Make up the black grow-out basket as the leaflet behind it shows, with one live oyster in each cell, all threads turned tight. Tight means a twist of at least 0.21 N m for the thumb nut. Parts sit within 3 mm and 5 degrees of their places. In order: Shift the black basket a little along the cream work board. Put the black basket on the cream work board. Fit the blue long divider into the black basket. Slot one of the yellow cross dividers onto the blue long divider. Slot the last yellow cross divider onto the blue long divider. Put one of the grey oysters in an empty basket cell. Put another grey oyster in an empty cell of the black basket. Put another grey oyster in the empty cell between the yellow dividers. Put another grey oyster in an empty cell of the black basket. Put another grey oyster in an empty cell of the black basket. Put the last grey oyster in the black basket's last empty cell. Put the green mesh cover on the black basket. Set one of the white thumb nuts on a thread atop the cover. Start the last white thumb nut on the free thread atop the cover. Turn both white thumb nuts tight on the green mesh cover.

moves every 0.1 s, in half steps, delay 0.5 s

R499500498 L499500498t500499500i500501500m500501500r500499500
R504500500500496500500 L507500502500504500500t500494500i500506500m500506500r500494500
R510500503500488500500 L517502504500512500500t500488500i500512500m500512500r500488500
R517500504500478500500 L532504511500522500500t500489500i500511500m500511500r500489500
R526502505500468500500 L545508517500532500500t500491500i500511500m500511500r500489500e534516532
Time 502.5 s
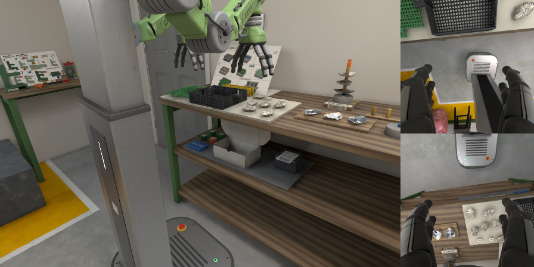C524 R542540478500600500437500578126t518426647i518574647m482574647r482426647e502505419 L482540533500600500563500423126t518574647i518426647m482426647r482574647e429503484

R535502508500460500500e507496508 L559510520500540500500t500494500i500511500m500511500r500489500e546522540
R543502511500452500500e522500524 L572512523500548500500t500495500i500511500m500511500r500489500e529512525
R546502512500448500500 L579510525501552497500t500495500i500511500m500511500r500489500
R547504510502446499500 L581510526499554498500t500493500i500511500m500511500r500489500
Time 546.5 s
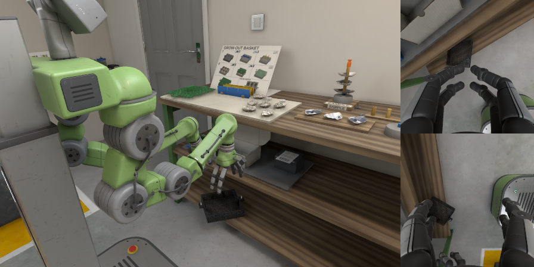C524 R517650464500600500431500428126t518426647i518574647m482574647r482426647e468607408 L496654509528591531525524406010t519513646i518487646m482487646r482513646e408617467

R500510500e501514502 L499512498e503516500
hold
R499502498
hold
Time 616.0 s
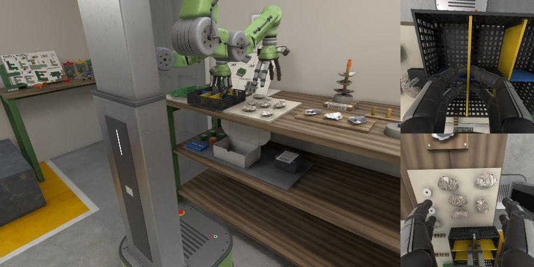C524 R569559522500600500431500428126t518426647i518574647m482574647r482426647e520517466 L522581559500600500426500568000t518509645i518495645m482495645r482509646e453529526

hold
hold
hold
hold
Lt500476486i500531479m500531479r500464476
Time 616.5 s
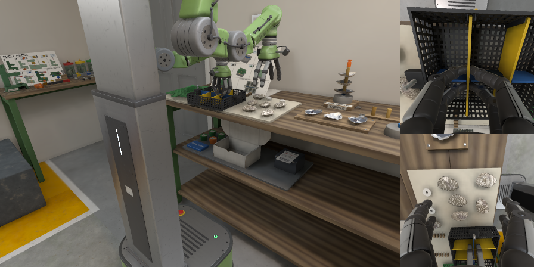C524 R569559522500600500431500428126t518426647i518574647m482574647r482426647e520517466 L522582559500600500426500568000t518509645i518495645m482495645r482508645e453530526

L497500500t500489494i500515492m500516492r500482491
Lt500501500i500501500m500501500r500500501
Lt500501500i500499500m500499500r500501500
Lt500501500i500499500m500499500r500501500
Lt500501500i500498500m500498500r500501499
Lt500503499i500497499m500497499r500503499
Lt500511500i500486500m500486500r500510500
Lt500511501i500485501m500485501r500511501
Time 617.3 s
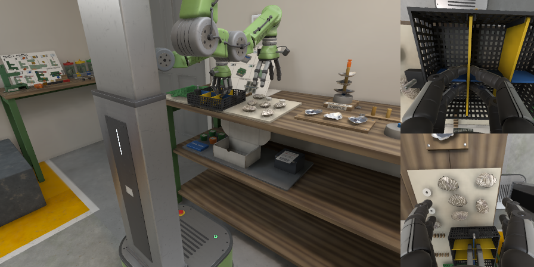C524 R569559522500600500431500428126t518426647i518574647m482574647r482426647e520517466 L522582559500600500426500568000t518511646i518494645m482494646r482510647e453530526

Lt500507501
hold
hold
Rt500515506i500493503m500493503r500507503
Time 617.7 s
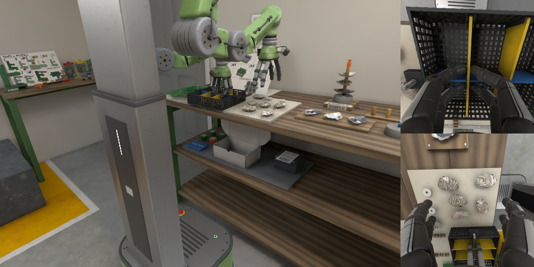C524 R569559522500600500431500428126t518426647i518574647m482574647r482426647e520517466 L522582559500600500426500568006t518513645i518491645m482491645r482513646e453530526

Rt500547510i500478508m500478508r500522508
Rt500577503i500454510m500454510r500546510
Rt500593481i500445506m500445506r500555506 Lt500501500
Rt500570473i500460502m500460502r500540502
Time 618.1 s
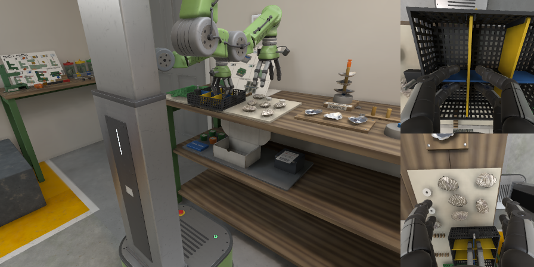C524 R569559522500600500431500428126t518426647i518574647m482574647r482426647e520517466 L522582559500600500426500568029t518522646i518478646m482478646r482522647e453530526

Rt500537479
Rt500517488m500491499r500509499
Rt500515489i500483499m500493499r500507499
Rt500505496i500483499r500493500
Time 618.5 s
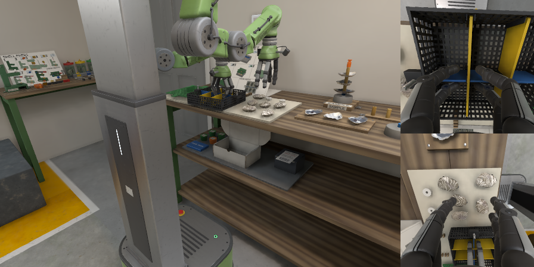C524 R569559522500600500431500428041t518487656i518544656m482544656r482456656e520517466 L522582559500600500426500568029t518522646i518477646m482477646r482523647e453530526

Rt500489505i500482499r500493500
hold
Rt500492502r500493500
Rt500491502r500493499
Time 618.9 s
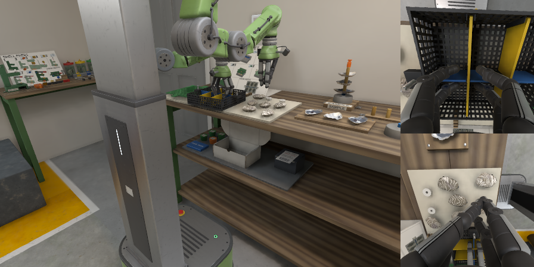C524 R569559522500600500431500428000t518523644i518533658m482514656r482486656e520517466 L522582559500600500426500568030t518523646i518477646m482477646r482523647e453530526

Rt500490502r500493499
Rt500489502r500493499
Rt500488502r500493499
Rt500488502r500493499
